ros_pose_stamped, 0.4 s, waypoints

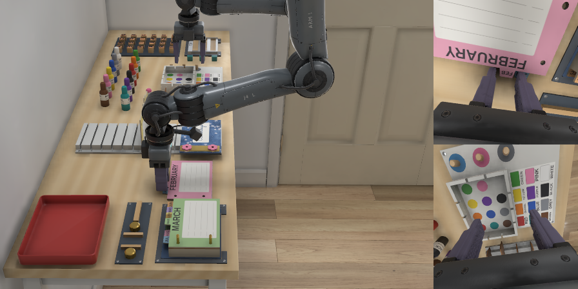R 289 -306 91, 0 4 -100, -100 0 0, 75. L 329 284 16, 0 1 -100, -1 100 1, 33. Base. Camera 184 1458 872, 1 -84 -54, -100 -1 1
right_pose: {position: {x: 0.2890, y: -0.3059, z: 0.0910}, orientation: {x: -0.707, y: 0.707, z: 0.013, w: 0.014}}
right_gripper: {position: 0.0754}
left_pose: {position: {x: 0.3293, y: 0.2837, z: 0.0156}, orientation: {x: 0.007, y: -1.000, z: -0.003, w: 0.001}}
left_gripper: {position: 0.0328}
base: {forward: 0.0000, left: 0.0000, turn_left: 0.000}

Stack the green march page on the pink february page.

left_pose: {position: {x: 0.3292, y: 0.2848, z: 0.0417}, orientation: {x: 0.006, y: -1.000, z: -0.003, w: 0.001}}
